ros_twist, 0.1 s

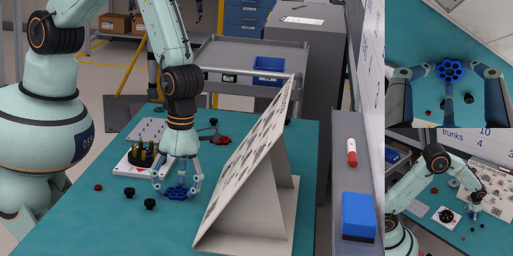R 387 -297 20, 0 0 -100, 2 -100 0, 60, tips 0 -38 147, 33 19 147, -32 19 147. Base. Camera 662 -1606 656, -17 92 -34, 98 20 5

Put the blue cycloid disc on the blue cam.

twist: {linear: {x: 0.000, y: 0.000, z: 0.000}, angular: {x: 0.00, y: 0.00, z: 0.00}}
gripper: {position: 0.057}
thumb: {thumb_x: 0.000, thumb_y: 0.025, thumb_z: 0.002}
index: {index_x: -0.026, index_y: -0.015, index_z: 0.000}
middle: {middle_x: 0.025, middle_y: -0.020, middle_z: 0.000}
cmd_vel: {linear: {x: 0.000, y: 0.000}, angular: {z: 0.00}}
